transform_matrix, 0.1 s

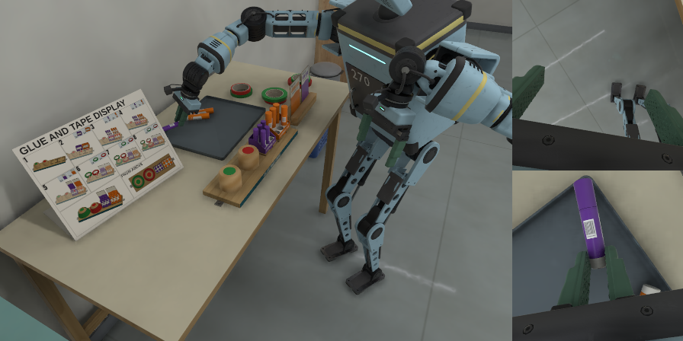R 690 -377 66, 38 -18 -91, 18 -95 27, 18. L 395 341 286, 20 1 -98, -12 -99 -3, 110. Base. Camera 979 865 833, -34 -69 -64, -89 46 -3
right matrix: 0.906 0.185 0.380 0.690 0.269 -0.945 -0.183 -0.377 0.325 0.268 -0.907 0.066; gripper: 0.018
left matrix: 0.972 -0.117 0.202 0.395 -0.121 -0.993 0.006 0.341 0.200 -0.030 -0.979 0.286; gripper: 0.110
base: 0.000 0.000 0.000

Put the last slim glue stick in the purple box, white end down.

right matrix: 0.940 0.054 0.338 0.683 0.117 -0.979 -0.168 -0.374 0.322 0.197 -0.926 0.076; gripper: 0.015
left matrix: 0.972 -0.117 0.202 0.395 -0.121 -0.993 0.006 0.341 0.200 -0.031 -0.979 0.286
